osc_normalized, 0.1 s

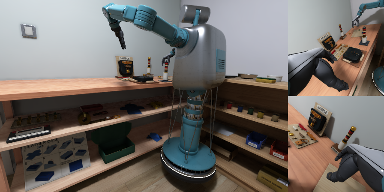R 522 -238 987, -9 26 -96, 99 16 -5, 31, tips 15 15 124, 15 78 126, 6 43 74. L 356 450 1102, -19 -28 -94, -82 58 0, 81, tips 15 1 124, 21 -95 126, 5 -95 125. Base. Camera -459 1005 996, 70 -67 -24, -68 -73 5

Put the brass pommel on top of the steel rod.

[0.114, -0.070, -0.068, -0.055, -0.007, -0.077, 0.36, 0.000, 0.000, 0.000, 0.000, 0.000, 0.000, 0.000, 0.000, 0.000, 0.000, 0.000, 0.000, 0.000, 0.000, 0.000, -0.68, 0.000, 0.000, 0.000, 0.000, 0.000, 0.000, 0.000, 0.000, 0.000, 0.000, 0.000, 0.000]
